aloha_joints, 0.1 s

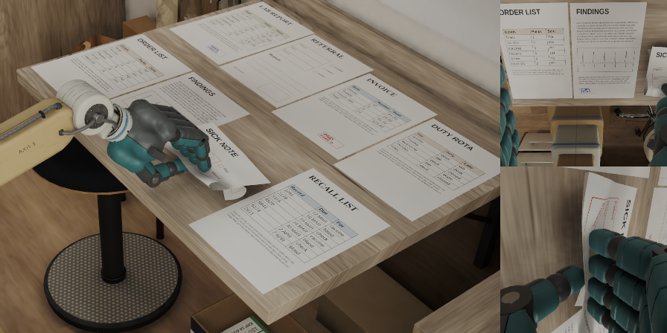R joints -8 17 110 14 -54 4, 521 -335 812, 72 1 -69, 69 0 72, 1, tips 0 -11 177, 43 16 182, 14 16 182, -14 16 182, -43 16 182. L joints 79 -8 44 12 -116 120, 638 -49 1089, 0 0 -100, 0 -100 0, 156, tips 0 97 180, 43 -93 183, 14 -93 183, -14 -93 183, -43 -93 183. Torso joints 561. Camera -189 -1362 1728, 52 61 -60, 79 -62 5
[1.379, -0.137, 0.768, 0.208, -2.019, 2.102, 1.00, 0.000, 0.097, 0.180, 0.043, -0.093, 0.183, 0.014, -0.093, 0.183, -0.014, -0.093, 0.183, -0.043, -0.093, 0.183, -0.141, 0.295, 1.923, 0.252, -0.949, 0.069, 0.01, 0.000, -0.011, 0.177, 0.043, 0.016, 0.182, 0.014, 0.016, 0.182, -0.014, 0.016, 0.182, -0.043, 0.016, 0.182, 0.561]

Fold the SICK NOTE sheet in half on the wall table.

[1.379, -0.137, 0.768, 0.208, -2.019, 2.102, 1.00, 0.000, 0.097, 0.180, 0.043, -0.093, 0.183, 0.014, -0.093, 0.183, -0.014, -0.093, 0.183, -0.043, -0.093, 0.183, -0.151, 0.285, 1.911, 0.246, -0.959, 0.056, 0.01, 0.000, -0.011, 0.177, 0.043, 0.016, 0.182, 0.014, 0.016, 0.182, -0.014, 0.016, 0.182, -0.043, 0.016, 0.183, 0.561]
